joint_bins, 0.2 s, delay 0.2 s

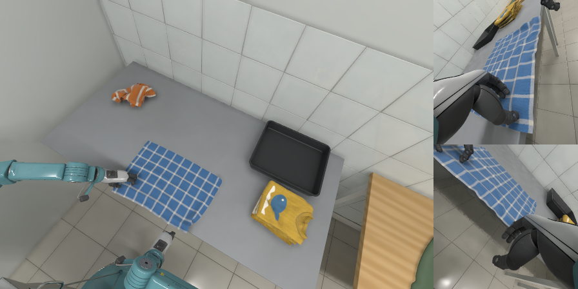R joints 90 49 -82 141 53 -96 89, 419 -155 818, -17 0 -99, 99 0 -17, 43, tips 15 18 124, 21 76 125, 4 76 125. L joints 94 49 -90 110 68 -50 21, 552 139 796, 0 0 -100, -71 71 0, 43, tips 15 -18 124, 21 -75 125, 5 -75 126. Torso joints 165. Base. Camera 473 -289 1692, 45 16 -88, 45 -89 7

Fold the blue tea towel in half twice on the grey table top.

127 131 128 125 116 140 116 120 128 128 128 128 128 128 128 128 128 128 128 128 128 128 128 128 115 128 128 128 128 128 128 128 128 128 128 128 128 128
